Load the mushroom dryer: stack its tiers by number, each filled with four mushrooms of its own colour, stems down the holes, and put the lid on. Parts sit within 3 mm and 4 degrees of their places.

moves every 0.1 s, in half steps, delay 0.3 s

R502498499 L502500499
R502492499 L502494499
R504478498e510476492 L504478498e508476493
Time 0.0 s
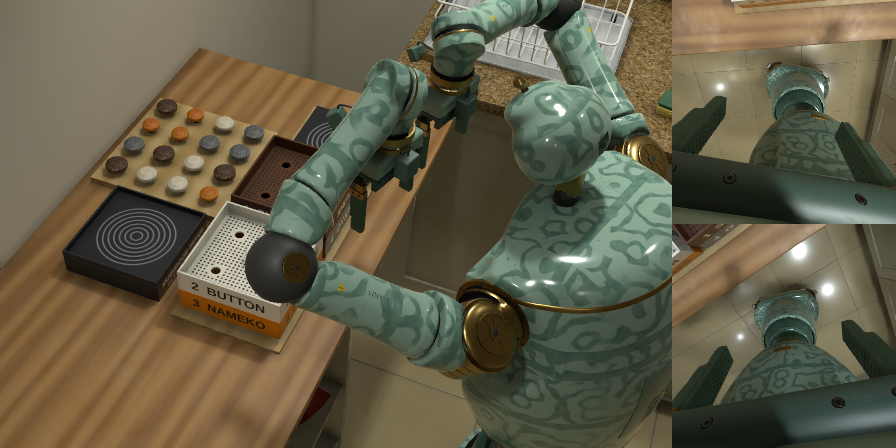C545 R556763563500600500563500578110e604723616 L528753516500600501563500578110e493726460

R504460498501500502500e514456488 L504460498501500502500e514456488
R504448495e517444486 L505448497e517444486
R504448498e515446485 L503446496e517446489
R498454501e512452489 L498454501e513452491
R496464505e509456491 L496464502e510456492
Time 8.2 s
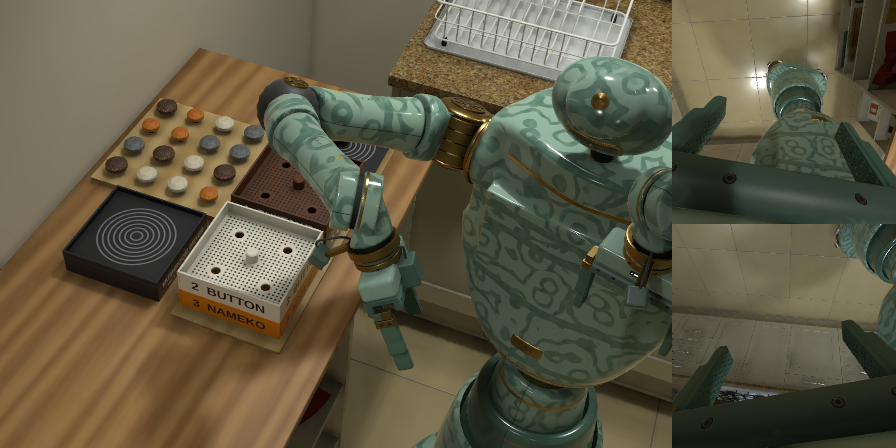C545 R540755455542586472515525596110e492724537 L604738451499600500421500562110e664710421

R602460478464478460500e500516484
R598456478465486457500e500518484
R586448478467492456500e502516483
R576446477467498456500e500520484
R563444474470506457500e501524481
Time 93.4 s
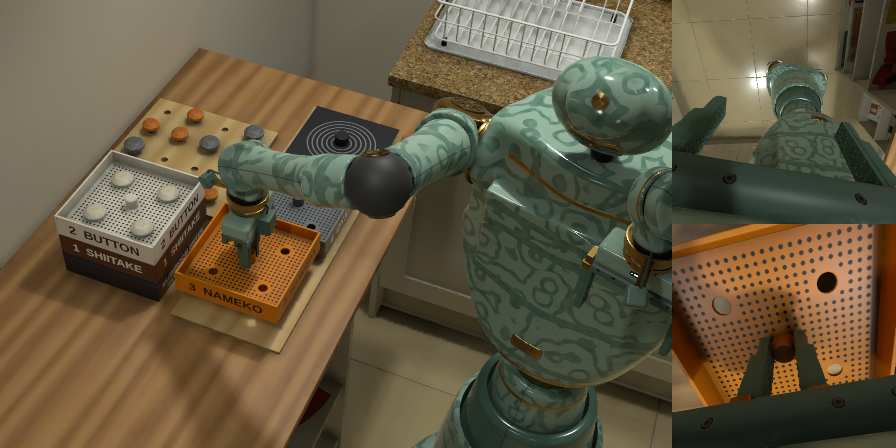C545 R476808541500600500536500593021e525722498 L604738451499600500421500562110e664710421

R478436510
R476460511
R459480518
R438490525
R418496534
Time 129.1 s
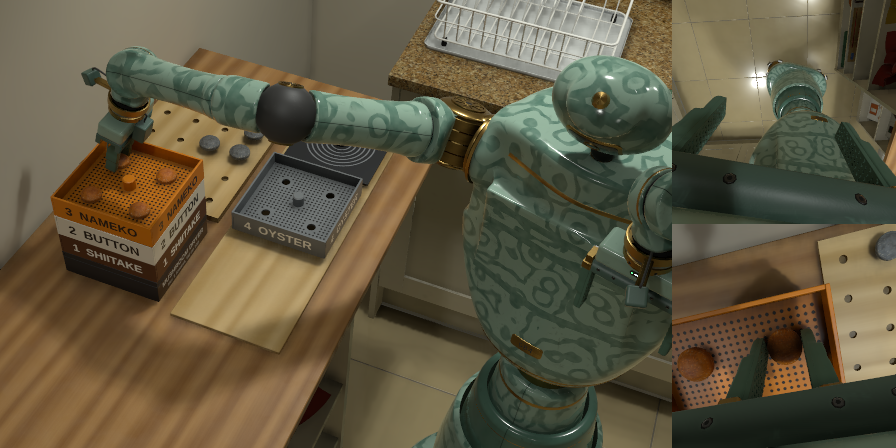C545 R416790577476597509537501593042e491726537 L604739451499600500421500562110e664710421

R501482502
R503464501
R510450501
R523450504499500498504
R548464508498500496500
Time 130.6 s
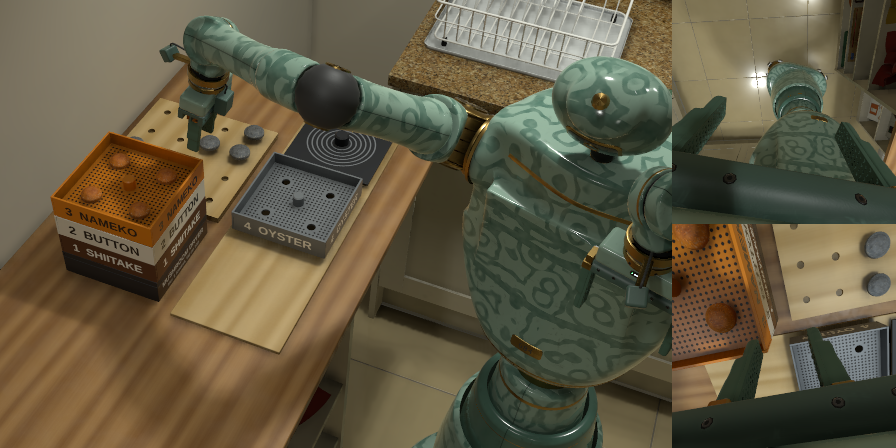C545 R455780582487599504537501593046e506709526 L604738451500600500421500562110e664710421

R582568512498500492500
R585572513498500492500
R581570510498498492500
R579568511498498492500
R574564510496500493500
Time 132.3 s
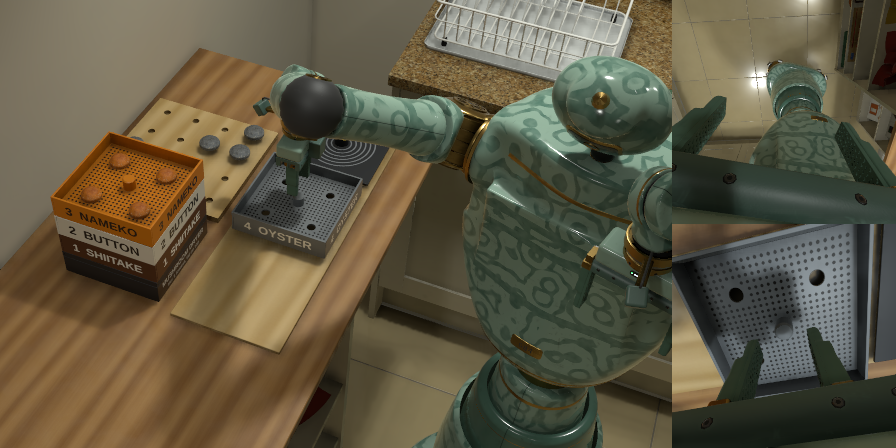C545 R496809588500600499536501593046e501715528 L604738451499600500421500562110e664710421

R502540499
R501530502
R500516500
hold
R500500500
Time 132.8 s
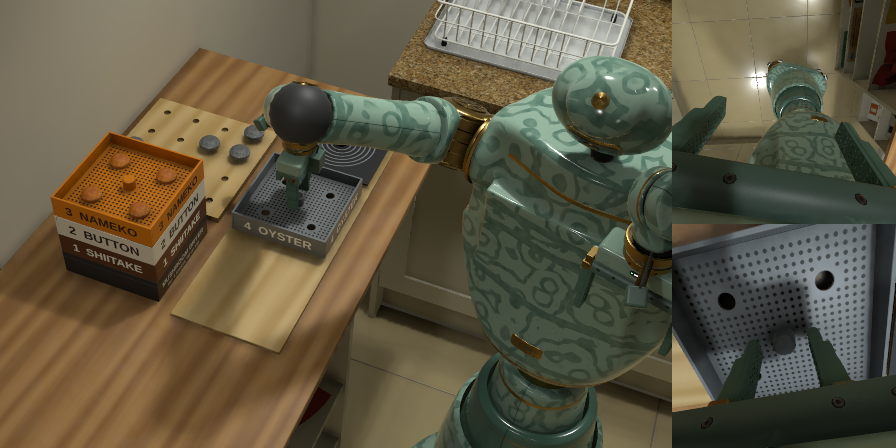C545 R496819587500600499536501593046e497720530 L604738451499600500421500562110e664710421

R500500500500500500468
hold
hold
hold
R501496502
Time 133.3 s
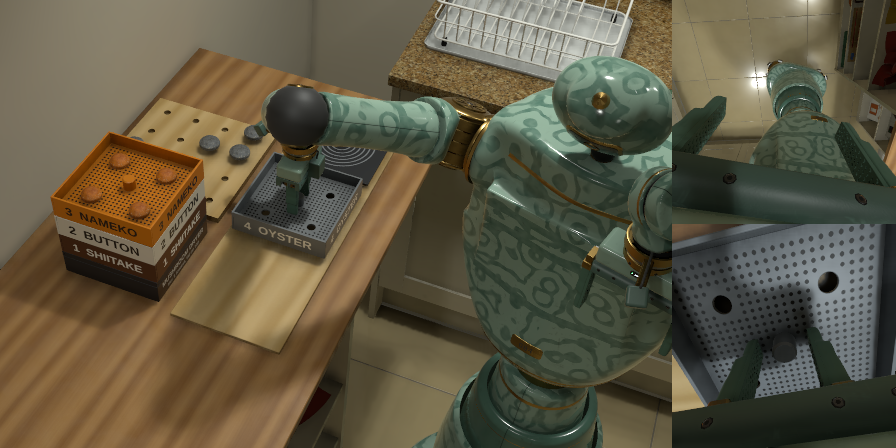C545 R496821587500600499536501593044e496722531 L604738451499600500421500562110e664710421

R501480502
R500458500
R494432497
R488410495
R483396493
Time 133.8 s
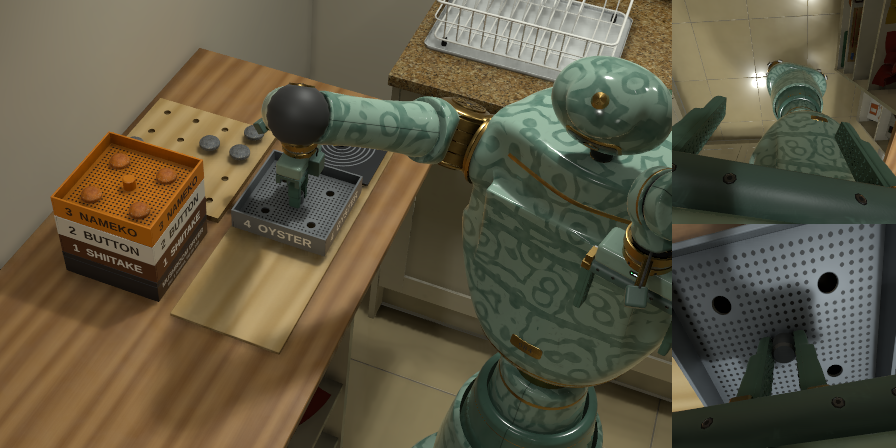C545 R496819587500600499536501593021e496721530 L603738451500600500421500562110e664710421

R477392492
R475392491
R476394493e548456487
R478402494e543460495
R477414492e536468499
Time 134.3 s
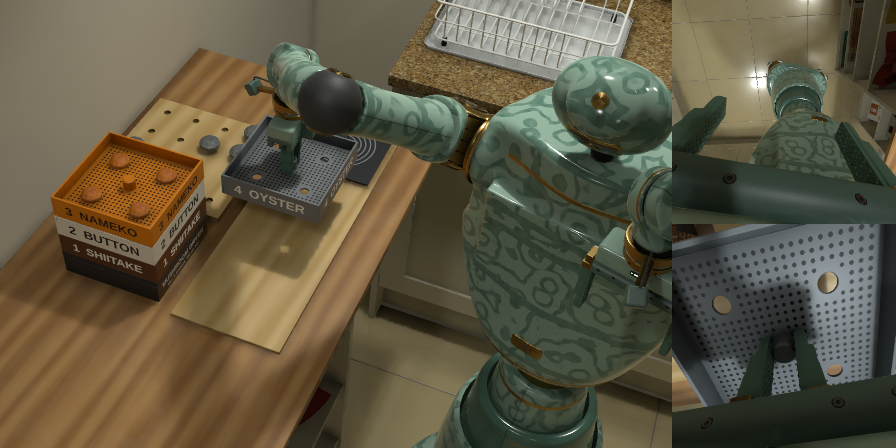C545 R492794586500600499536501593021e507709524 L604738451500600500421500562110e664710421

R468440488e521482500
R455462484e506494503
R433482477e492504507
R413492470e481510511
R401494465e473514513
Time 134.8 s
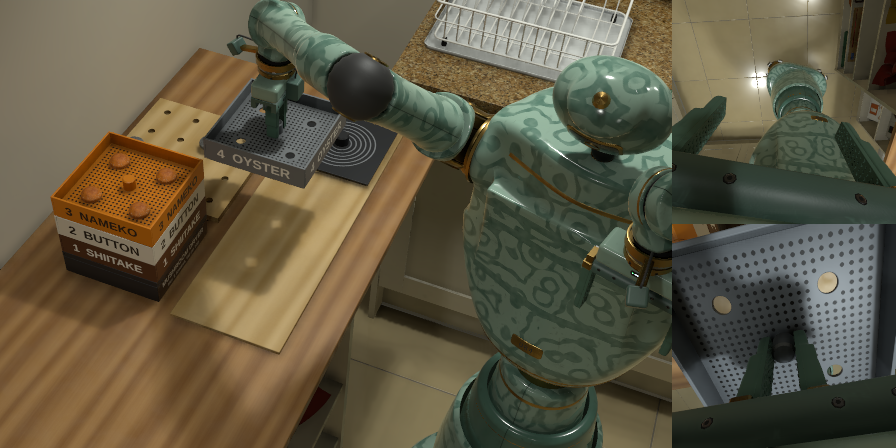C545 R485773583500600499536501593021e517701522 L604738451499600500421500562110e664710421

R397494463e468516517
R396496464e465518524
R396496464e464520529
R396494464e459524534
R397494463e455528538
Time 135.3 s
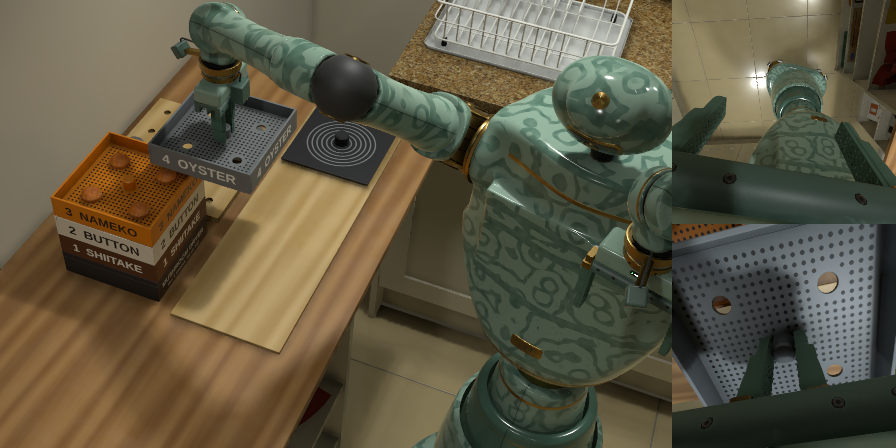C545 R461771575501600499536500593021e512703524 L604738451499600500421500562110e664710421

R398496464499498503500e453532547
R405498468e449538553
R419506474e456540549
R441518480
R466526489
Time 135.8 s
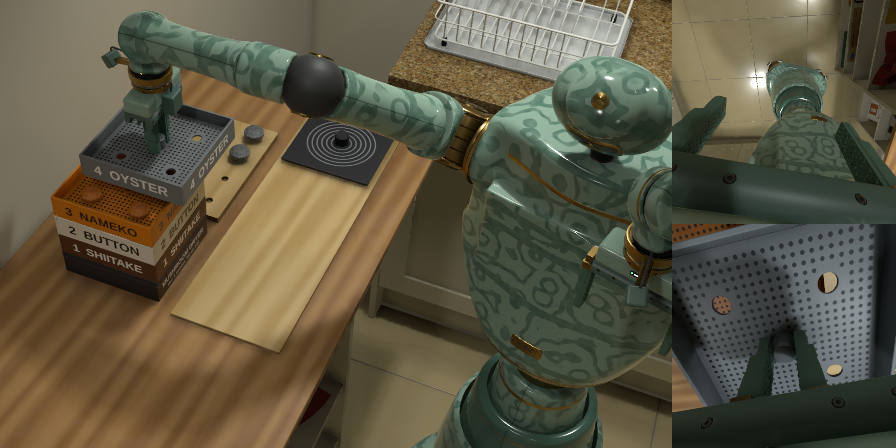C545 R434770565501600499535500594021e501710534 L604739451499600500421499562110e664710421

R485528494
R497520499
hold
hold
hold
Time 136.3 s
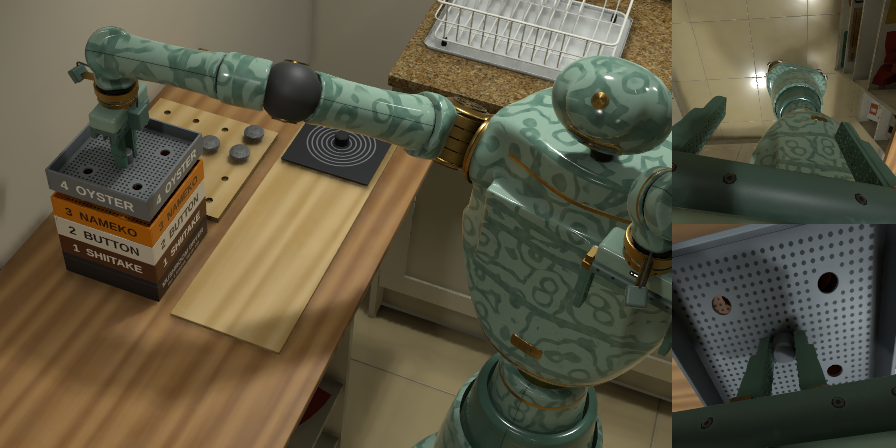C545 R423776561500600499535501594021e493719541 L603739451499600500421500562110e664710421

R500500500
R499502498
R499506498
R500508500
R501508502
R503506501
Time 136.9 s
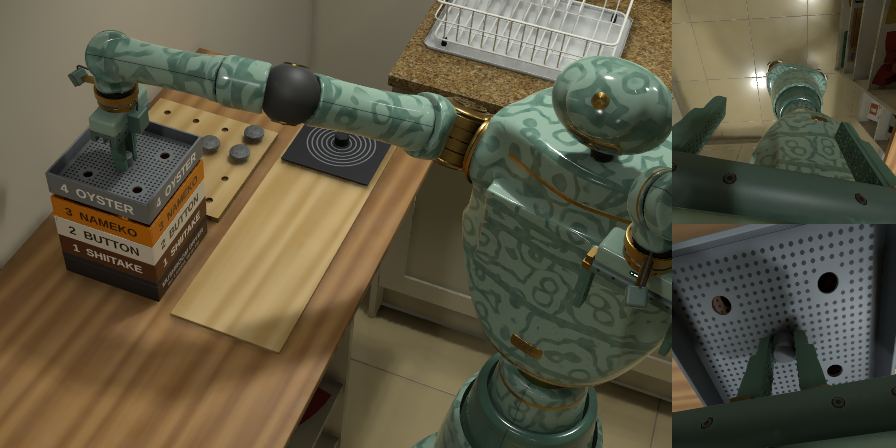C545 R423777561500600499535501594021e493720541 L603738451499600500421500562110e664710421

R502502499
hold
hold
hold
R501500502
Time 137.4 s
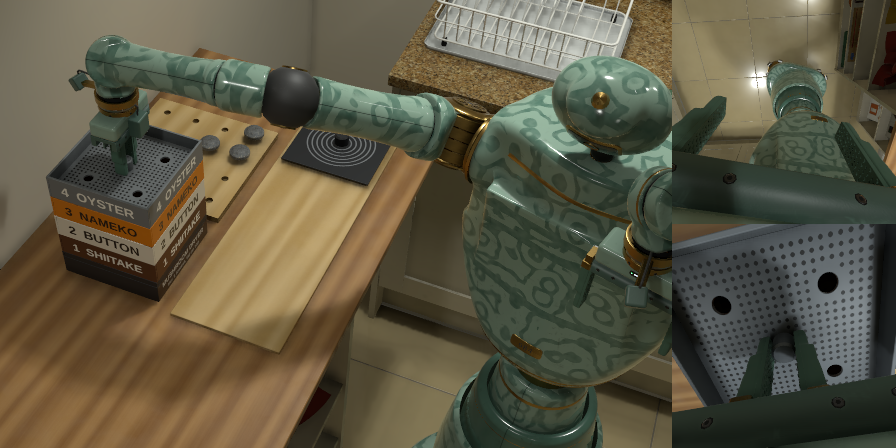C545 R423779561500600499535501594021e492721540 L603738451499600500421500562110e664710421

R501502502500500500517
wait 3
R501496502
R503478501
R502458504
R499450514501500502500
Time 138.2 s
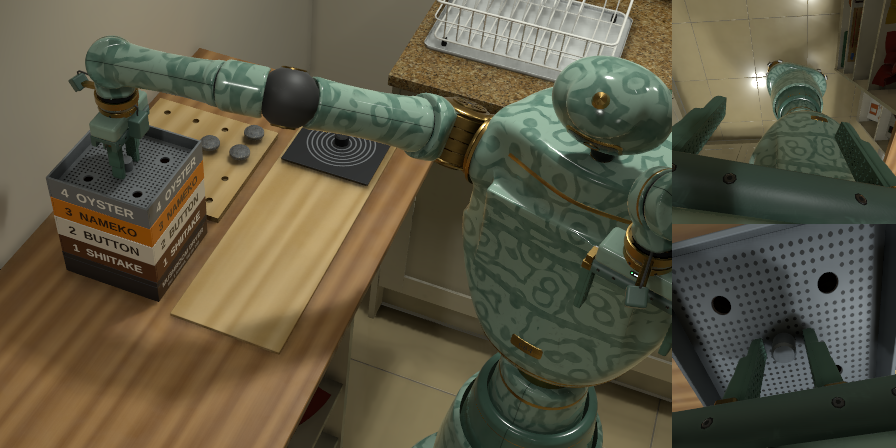C545 R423779561500600499535501594038e492721540 L604738451499600500421500562110e664710421

R494454535501500506518
R487470564504500511500
R484486591507500517500e498490530
R480496609509502520500e496494534
R478498617510502522500
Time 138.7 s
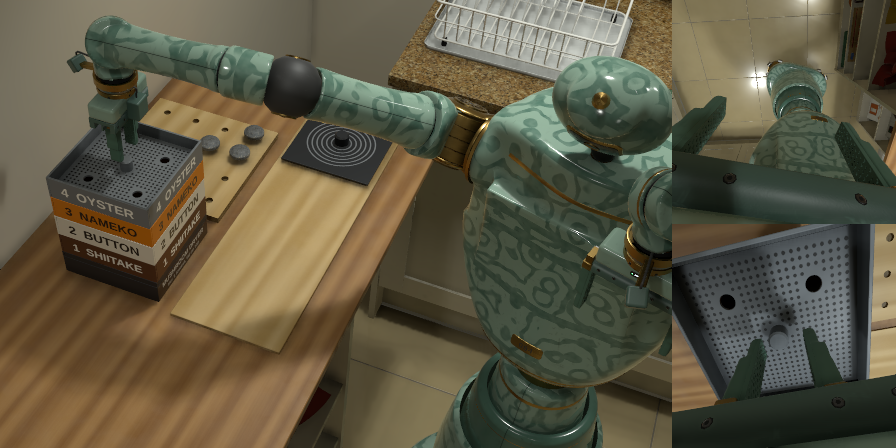C545 R423770564498600499535501594038e493718544 L604739451499600500421500562110e664710421

R478498614510502522500
R481500606509500520500
R484506584507500517500
R489520559505500513500
R489548547504500511500
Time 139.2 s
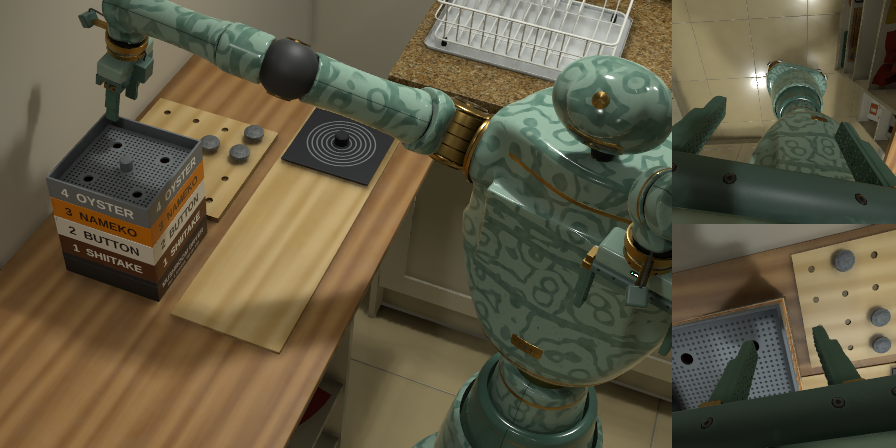C545 R417768591481598506536501593056e491717554 L604738451499600500421500562110e664710421

R489572547505500509500
R490592553506502511500e483540514
R490598556504502511500
R491600558504500511500
R491598558504500511500
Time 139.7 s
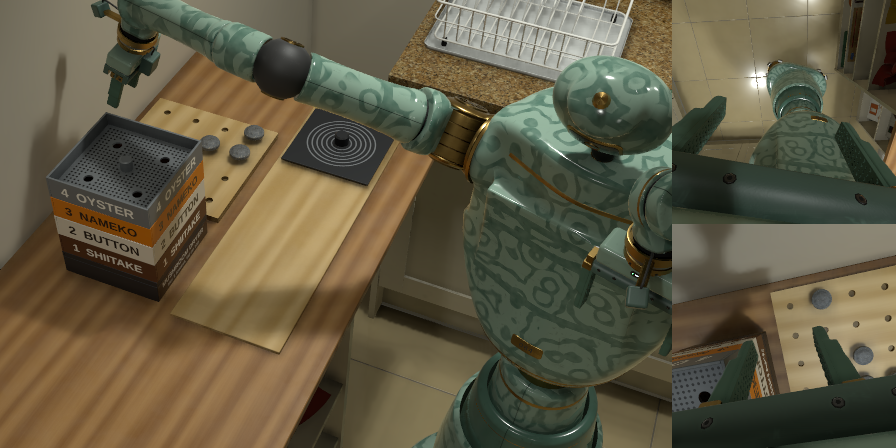C545 R414778608470595510536501593056e488723560 L604739450499600500421499562110e664710421

R490598556504500511500
R489590551504500511500
R492572539503500510500
R496550525
R499524510
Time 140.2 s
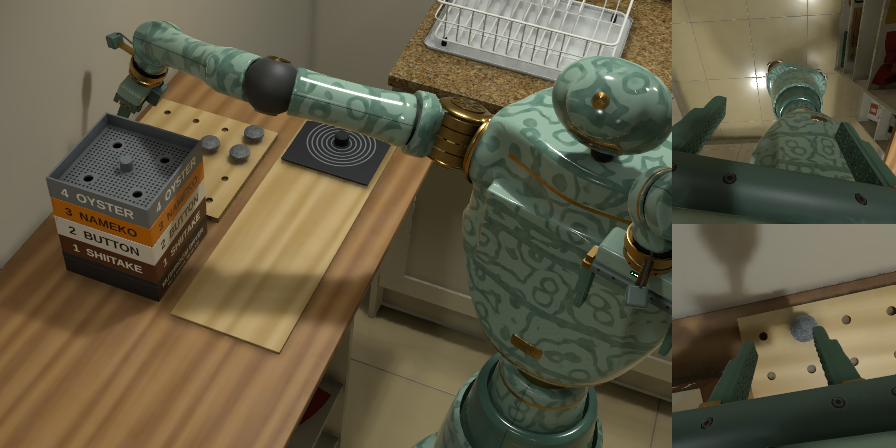C545 R411804622461591514537501593056e484737567 L604738451499600500421499562110e664710421

hold
hold
hold
hold
hold
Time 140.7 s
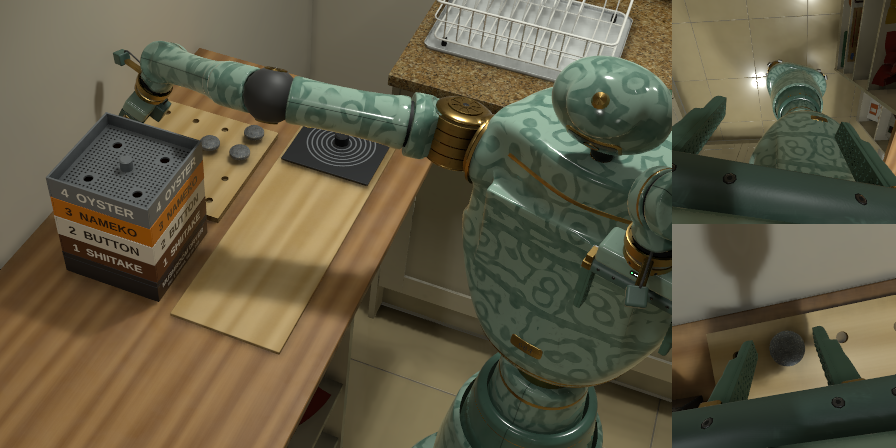C545 R410815629458589516537501593056e484745573 L604738451499600500421500562110e664710421

R499500498
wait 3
R503514501
R504530500e501512502
R504538500501502502500e499512503
R503534501
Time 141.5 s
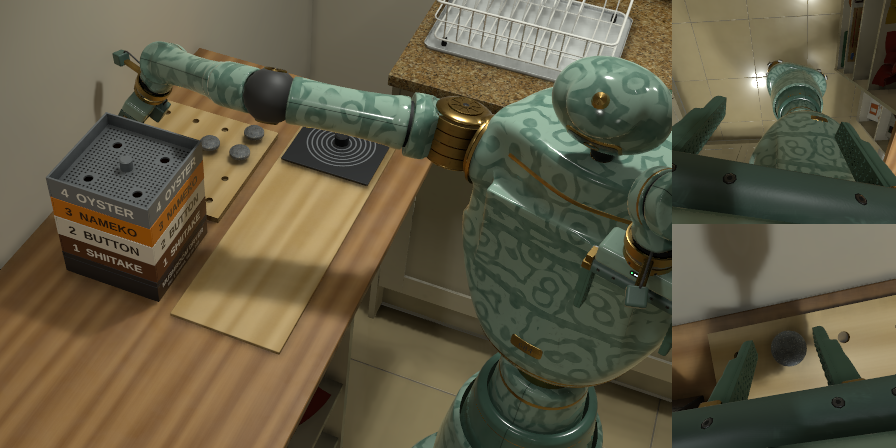C545 R410815628458589516537501593056e484745573 L604738451499600500421500562110e664710421

R503520501
hold
hold
R500498500500500500481
R500500500
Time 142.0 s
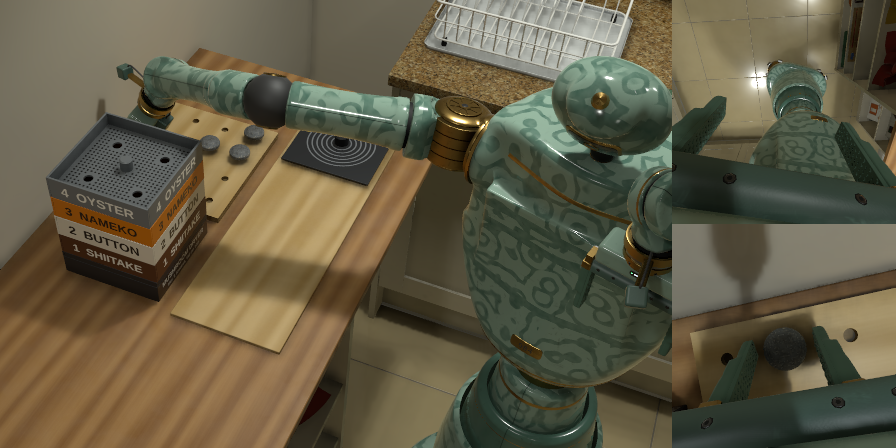C545 R410823628457589516538501593056e484749574 L603738451499600500421500562110e664710421

hold
hold
R502496499
R502480499
R501458497
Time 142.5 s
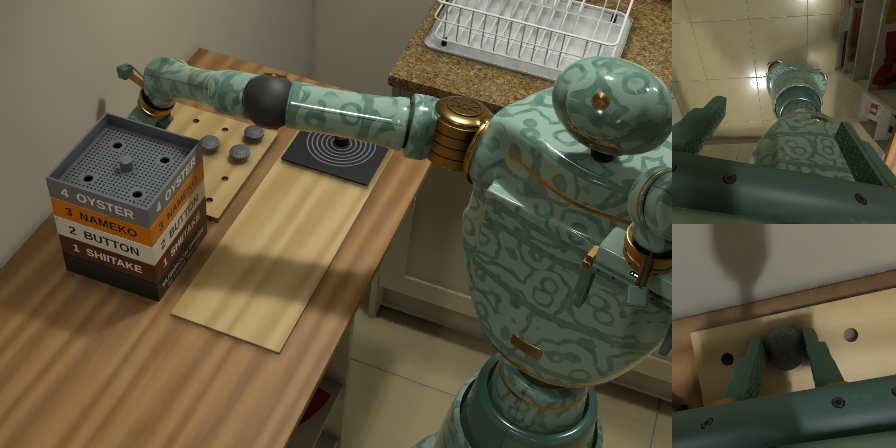C545 R410823628457589516538501593039e484749574 L604738451499600500421500562110e664710421

R502430492500498500500
R505406484
R507396471500492500500
R509394458500488500500
R512396450500484500500e517424461
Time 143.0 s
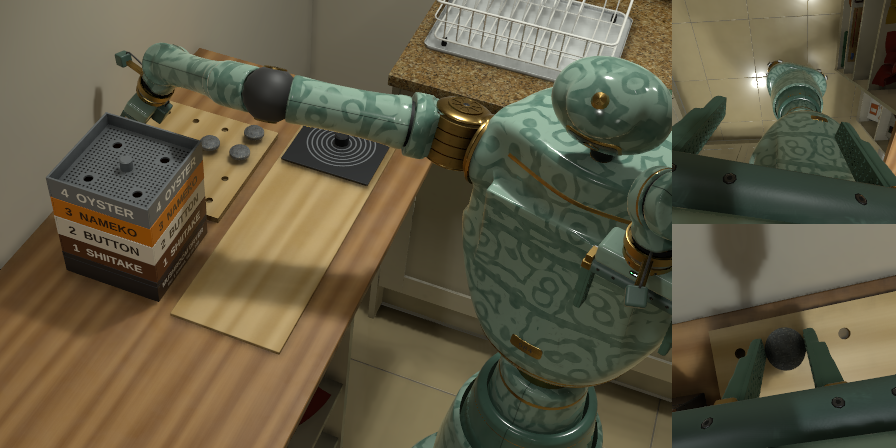C545 R411813627457589516537501593039e484743571 L603738451500600500421500562110e664710421

R511398446499484498500e523428462
R513400445501484497500e526434461
R513402445502486499500e525440463
R512400443500486500500
R513402440500484500500
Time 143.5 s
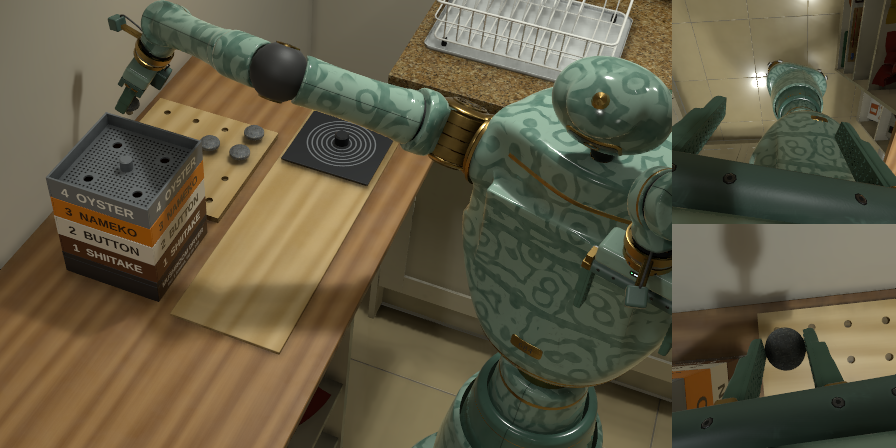C545 R413785615455589510526502597039e488725561 L604739451500600500421500562110e664710421

R513406440500482500500
R514410438499482498500
R511428441499484498500
R511452446500486500500
R513476440500484500500
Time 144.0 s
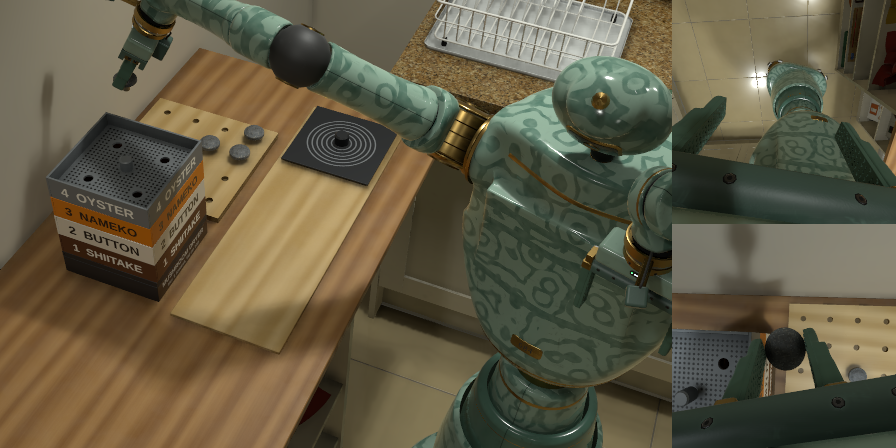C545 R416760600454589504511501599039e496710552 L604738451500600500421500562110e664710421

R515492428500480500500e526480461
R520504407500474500500e531482449
R524512393500470500500e535486442
R525522388499470498500e534492441
R524530389499470498500e533496443
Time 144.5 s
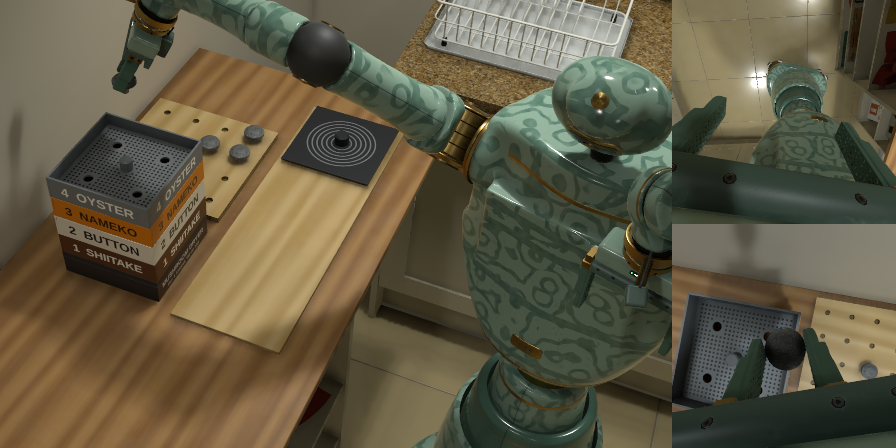C545 R420752583454589497496501600039e503703543 L603738451500600500421500562110e664710421

R524536393499470498500
R523544401499472498500
R518552424500478500500
R512556450500486500500
R504552475
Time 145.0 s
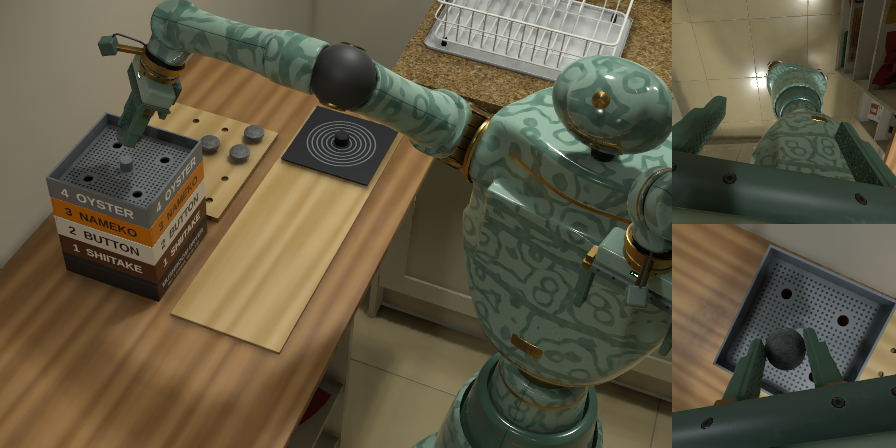C545 R426759555457589485469501595039e511701528 L604738451500600500421500562110e664710421

R502542492
R502524499
hold
R501498502500498500500
R501498502
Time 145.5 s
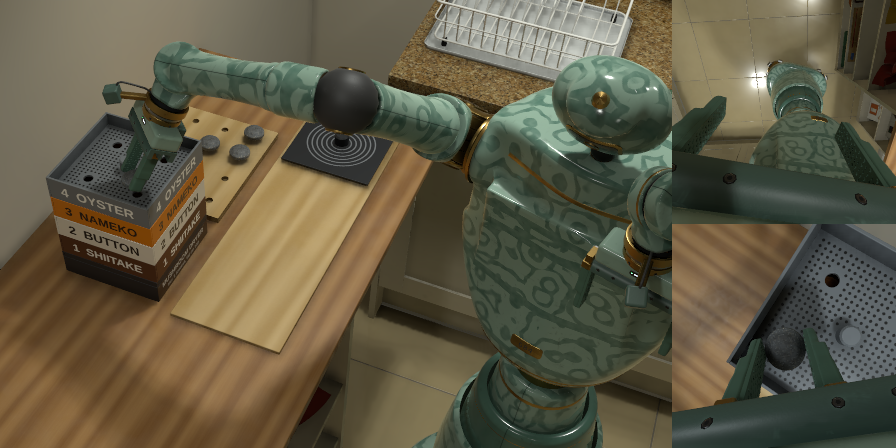C545 R428772545458589482461501592039e513706520 L603738451500600500421500562110e664710421

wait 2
R501500502
R502504504
R502510504
R501514502
R500520500
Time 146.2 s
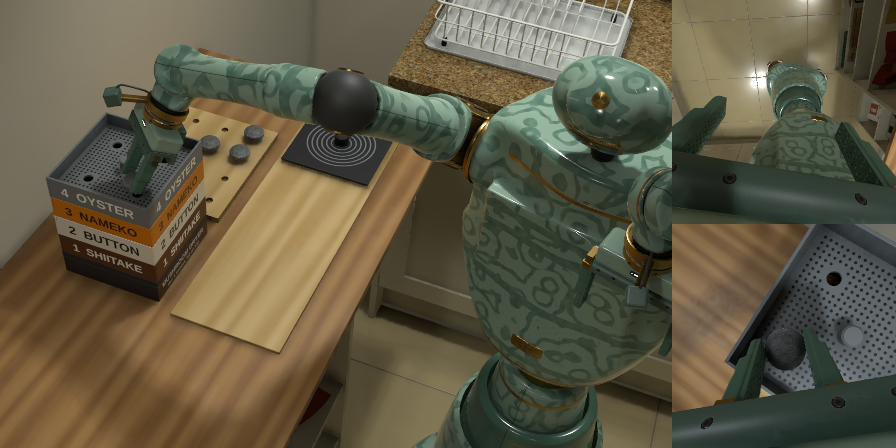C545 R428772545458589481460501592039e512706520 L604739451499600500421500562110e664710421

R502522499
R503518501e496502502
R501510502500500500509
R500504500
hold
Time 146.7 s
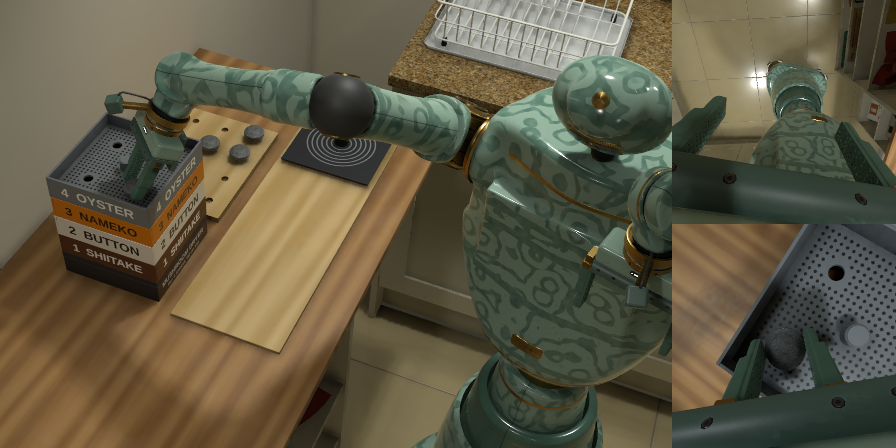C545 R429777545458589481461501592039e511708520 L604738451499600500421500562110e664710421

hold
R501494502
R501478502
R501462502
R503450501
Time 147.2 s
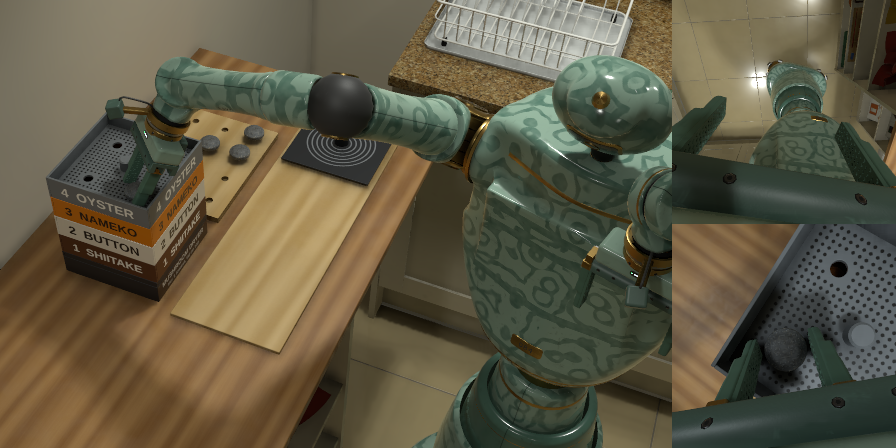C545 R429779545458589481461501592048e511708520 L604739451499600500421500562110e664710421

R503450505
R504466520500502500500
R509486541499504498508
R518498570501506497500
R523500592501508497500e488484541
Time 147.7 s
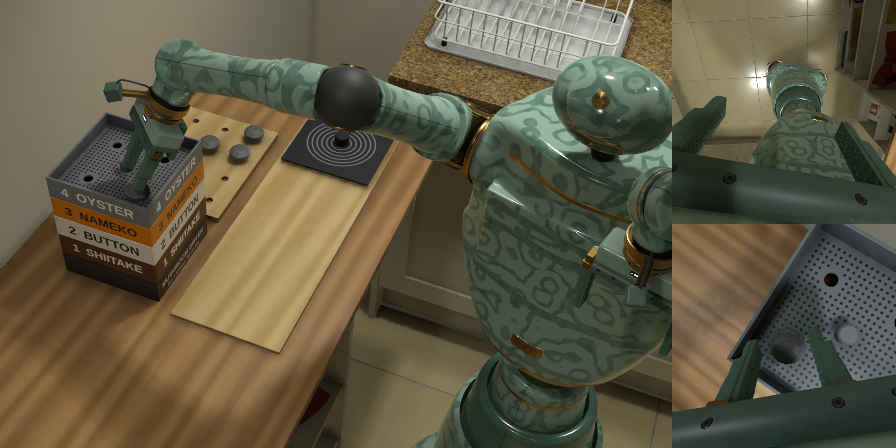C545 R429769545458589481460501592048e513705521 L604738451499600500421500562110e664710421

R525500607501510497500e484484550
R527500611502510495500e480488554
R528502613502510495500
R527502608503510496500
R522506595501508497500
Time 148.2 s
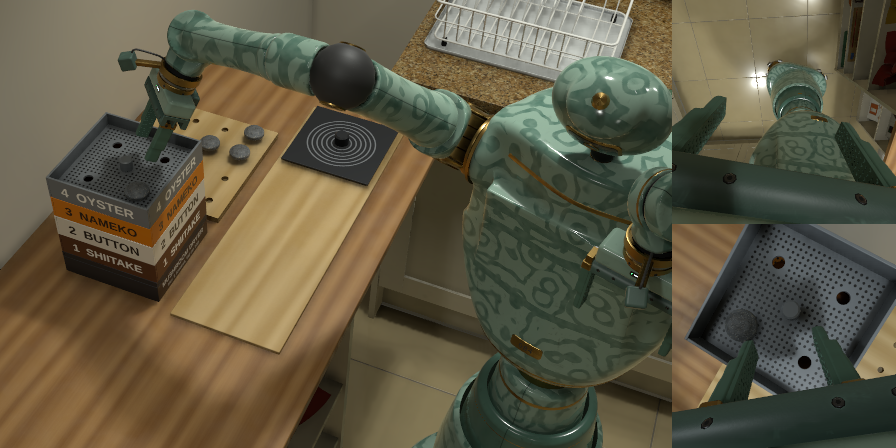C545 R433767564459590484466502594056e511701530 L604739451499600500421499562110e664710421

R520514578501506497500
R518536570501506497500
R516560567504508498500
R515578569504506498500e466528546
R516582571501506497500
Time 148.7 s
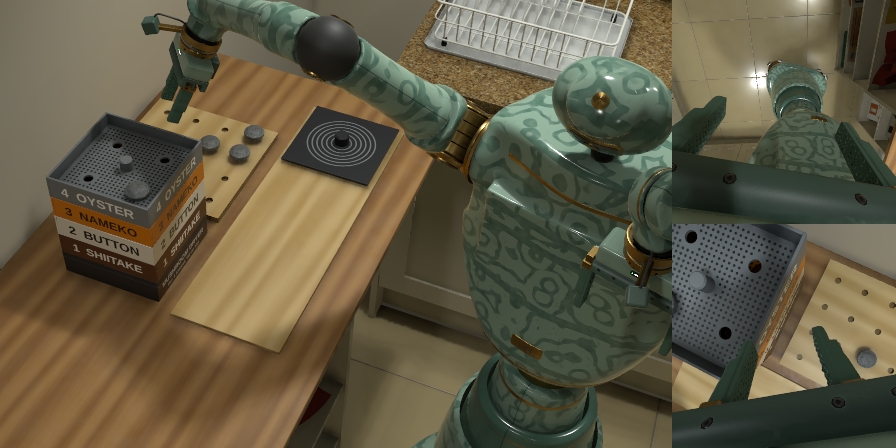C545 R439769590461591487473502596056e505700544 L604738451499600500421499562110e664710421

R517584573501506497500
R519584572501508497500
R519584572501508497500
R517584573502506499500
R518582570502506499500
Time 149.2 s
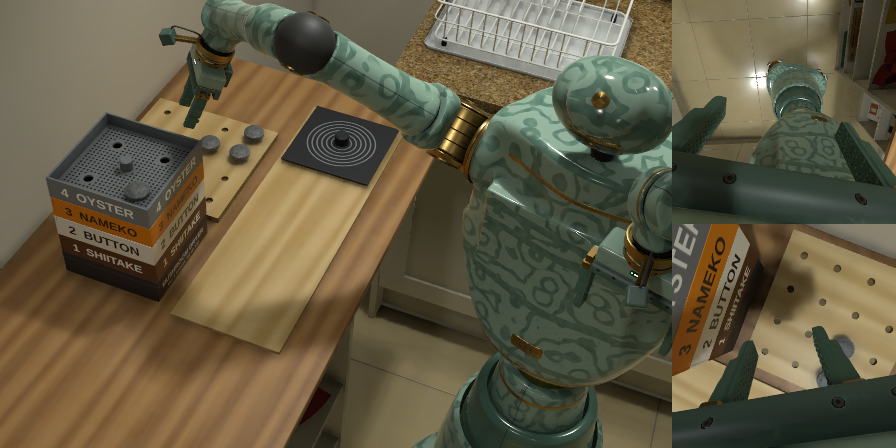C545 R443788608462592490478502598056e496708556 L604738451499600500421499562110e664710421

R517574564502506499500
R513558548502504499500
R507540530
R505520513500502500500
hold
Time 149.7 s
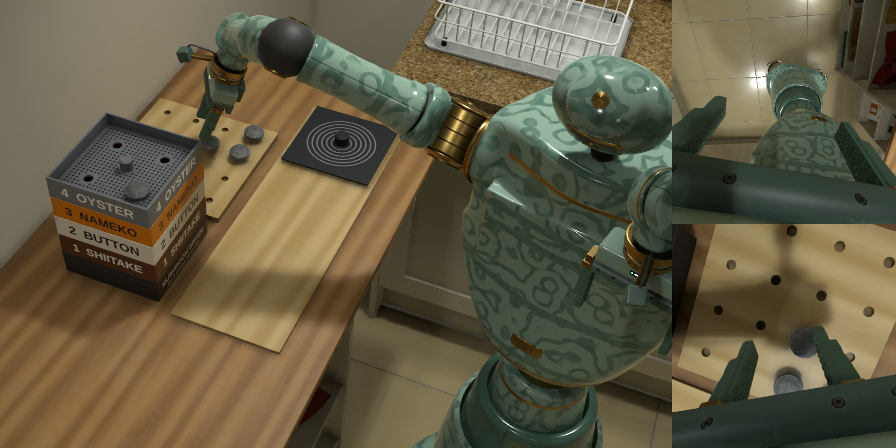C545 R447810626464593493484502599056e490721573 L604738451499600500421499562110e664710421

R500498500
hold
hold
hold
R500516500
R500530500
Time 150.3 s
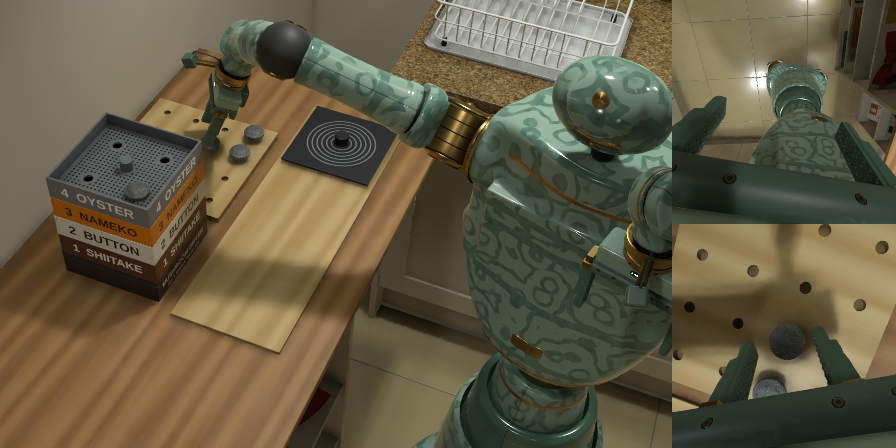C545 R448816630464593494486501599056e489725577 L604738451499600500421500562110e664710421

R500538500
R498534501
R500520500
hold
hold
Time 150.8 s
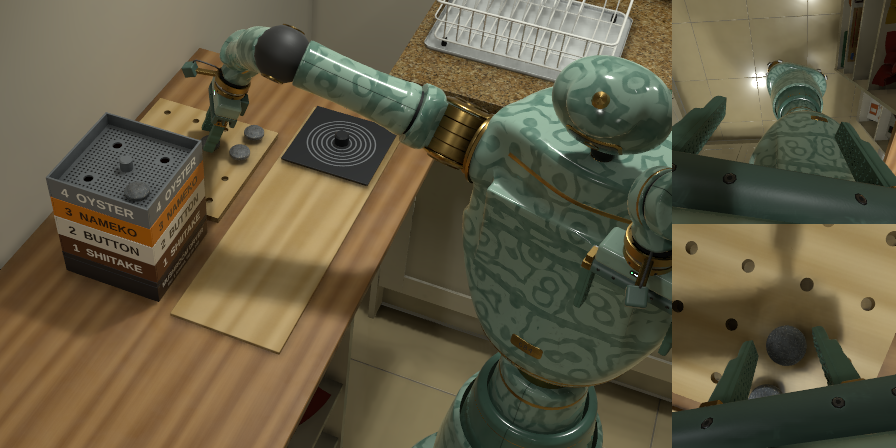C545 R448822630464593494486501599056e488728578 L603738451499600500421500562110e664710421

R500498500502500499481
hold
hold
hold
R501496502
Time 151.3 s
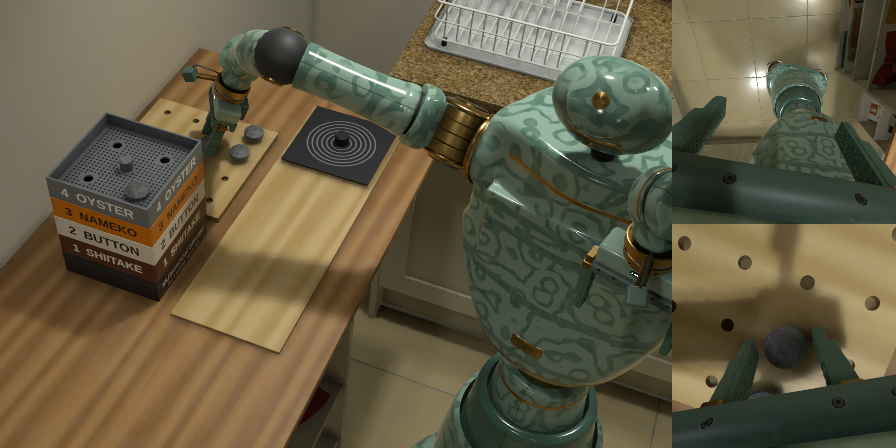C545 R448823630464593494486501599041e488730579 L604738451499600500421500562110e664710421

R500480500
R499458498e507474492
R497430490
R491408480
R482400467
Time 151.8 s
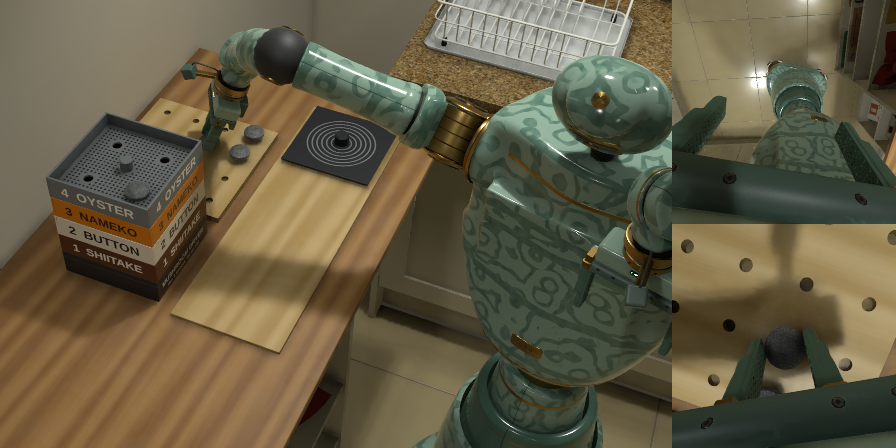C545 R448821630464593494486501599038e488729578 L603738451500600500421500562110e664710421

R476400456
R471404447
R470406441
R469408439e524458453
R467410440
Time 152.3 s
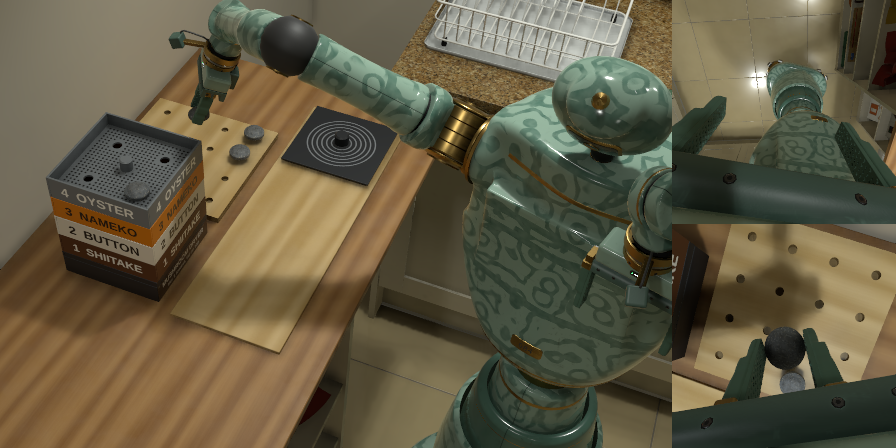C545 R444797622464593494486500599038e491717568 L604738451500600500421500562110e664710421

R466410439
R465412437
R464412435
R464416435
R466422439
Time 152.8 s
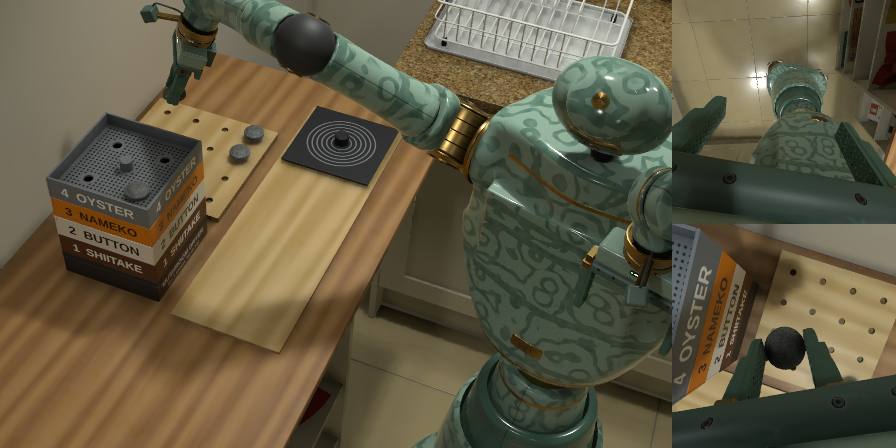C545 R435773607464593494486500599038e497707555 L604738451500600500421500562110e664710421

R469434444
R473454451498500501500
R476478456e505496493
R469498444
R459510425
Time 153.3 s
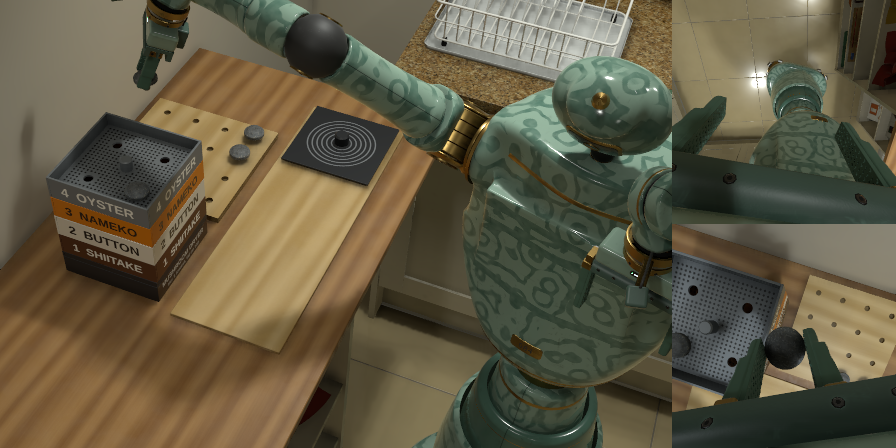C545 R427754591465593494485500599038e502703548 L604738451499600500421500562110e664710421

R451522411
R448530405
R450536409
R454542416
R464550435e483538482
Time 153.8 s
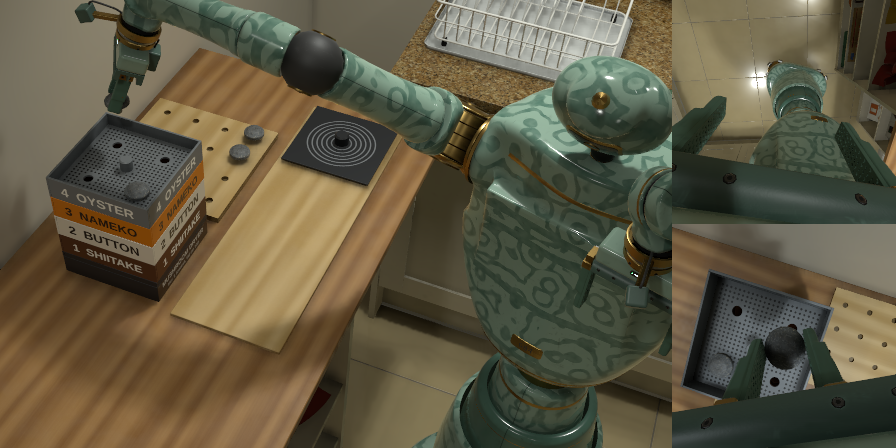C545 R417755572465593494486501599038e500706543 L604739451499600500421500562110e664710421

R476556456e488530486
R488552479
R496542493
R502522499
R502506499
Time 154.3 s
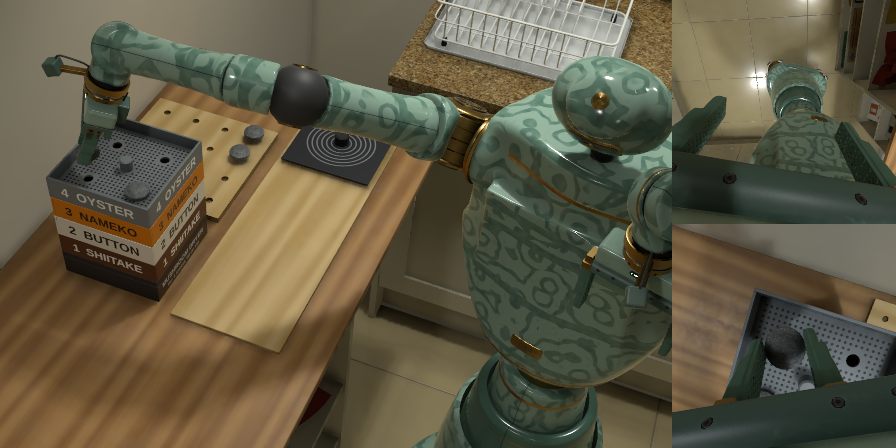C545 R407768555465594494486501599038e496717536 L603739451499600500421500562110e664710421

hold
hold
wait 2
R501498502
R502498504
hold
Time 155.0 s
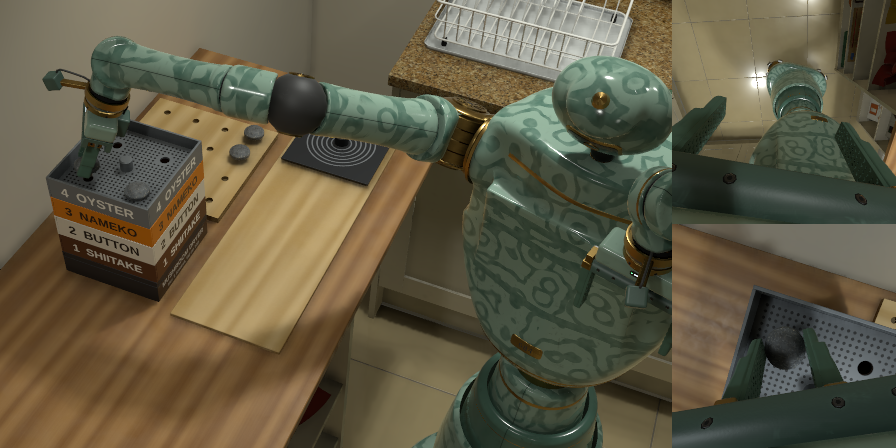C545 R407773554465593494486501599038e495719535 L604738451499600500421500562110e664710421

hold
hold
R499500498
R498504496
R499510498
R500514500
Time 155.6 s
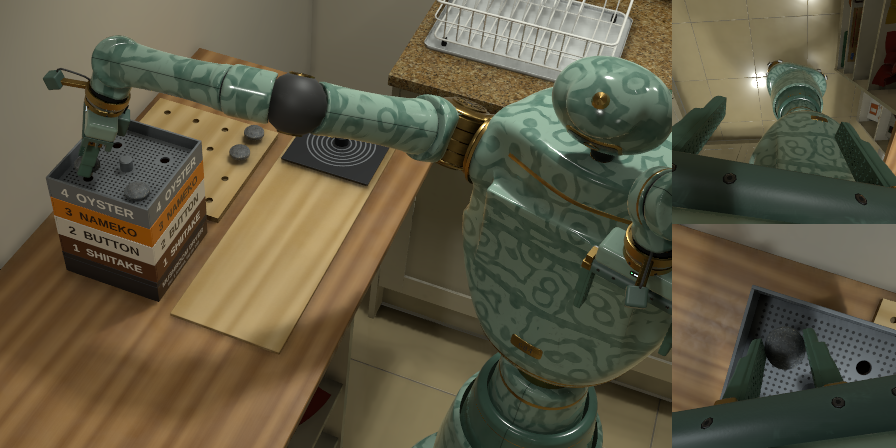C545 R407773555465593494486501599038e495719535 L604738451499600500421500562110e664710421

R500520500
R500522500
R500518500
R500510500500500500509
hold
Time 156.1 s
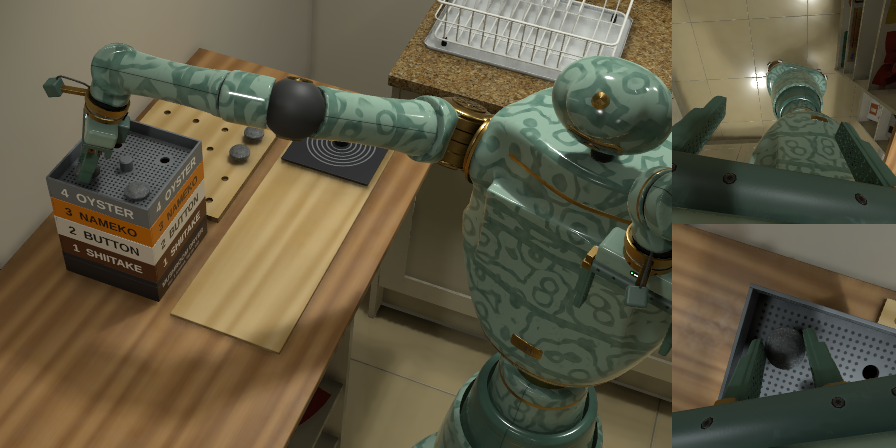C545 R407776554465593494486501599038e494721534 L604738451499600500421500562110e664710421

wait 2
R501496502
R501478502
R501460502
R503450501
R506452506500500500508
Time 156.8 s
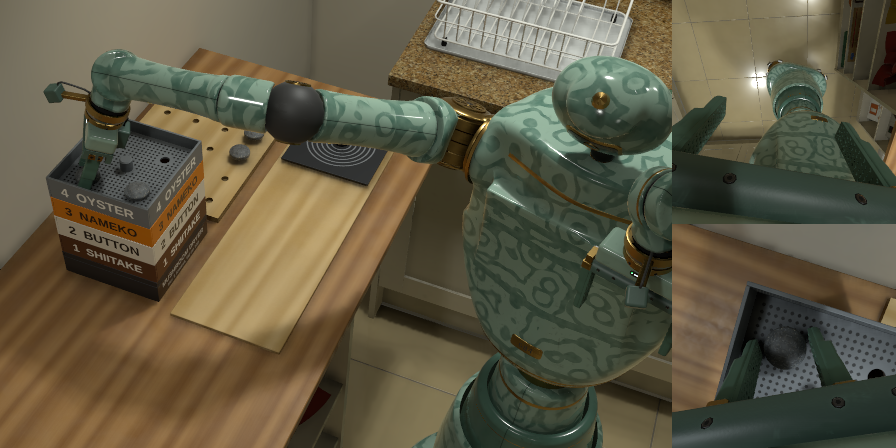C545 R407778554465593494486501599047e494722534 L604738451499600500421500562110e664710421

R517468518499504498500
R532486537499508494500
R550496562499512489500e512472509
R565498581498516488500e513470511
R574500589498520488500e515470510
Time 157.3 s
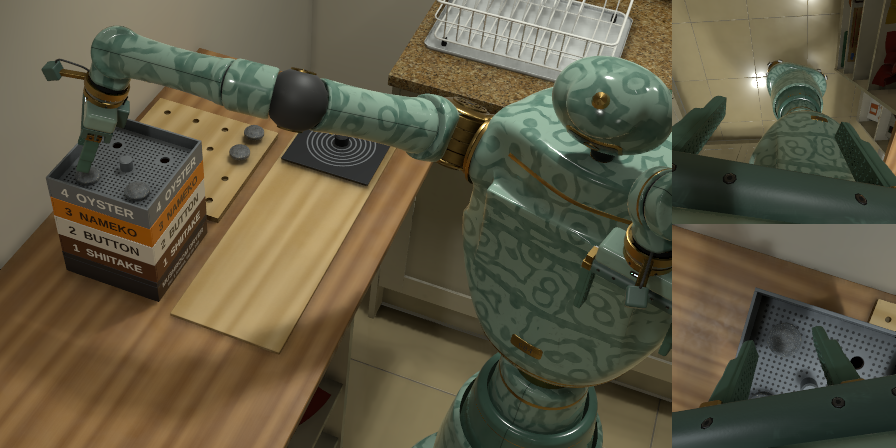C545 R408768556465594494487501599055e496718536 L604738451499600500421500562110e664710421

R578500592499520487500e512472514
R578502592499520485500e508476523
R577506590499518485500e502482529
R566508578499516487500e502488524
R553510564500514488500
